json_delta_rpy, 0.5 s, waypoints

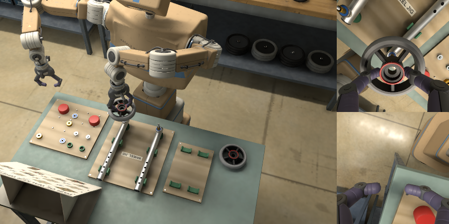R 301 -441 46, 1 0 -100, -42 91 0, 37, tips 0 -27 130, 0 27 130. L 299 5 158, 0 0 -100, 85 -52 0, 37, tips 0 25 145, 0 -28 146. Base. Camera 983 611 1344, -52 -28 -81, -49 87 1

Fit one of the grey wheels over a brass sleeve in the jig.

{"right": {"position": {"x": 0.0, "y": 0.2, "z": 0.1}, "rotation": {"roll": 0.2, "pitch": 0.0, "yaw": 0.0}, "thumb": {"thumb_x": 0.0, "thumb_y": -0.8, "thumb_z": 0.0}, "index": {"index_x": 0.0, "index_y": 0.5, "index_z": 0.1}}, "left": {"position": {"x": 0.2, "y": 3.1, "z": -12.6}, "rotation": {"roll": 0.0, "pitch": 0.0, "yaw": 0.1}, "grip": 0.18, "thumb": {"thumb_x": 0.0, "thumb_y": -29.2, "thumb_z": -13.6}, "index": {"index_x": 0.0, "index_y": 43.2, "index_z": -21.9}}}
